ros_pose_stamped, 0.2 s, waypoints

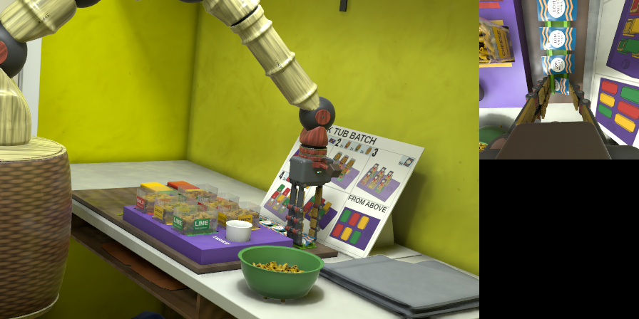R 694 -239 826, 0 0 -100, 100 3 0, 42. Base. Camera -464 -1613 1314, 56 81 -18, 83 -56 9
pose: {position: {x: 0.6945, y: -0.2394, z: 0.8264}, orientation: {x: 0.696, y: 0.719, z: 0.001, w: 0.001}}
gripper: {position: 0.0421}
base: {forward: 0.0000, left: 0.0000, turn_left: 0.000}

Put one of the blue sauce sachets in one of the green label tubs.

pose: {position: {x: 0.6947, y: -0.2397, z: 0.8294}, orientation: {x: 0.696, y: 0.718, z: 0.001, w: 0.000}}
gripper: {position: 0.0437}
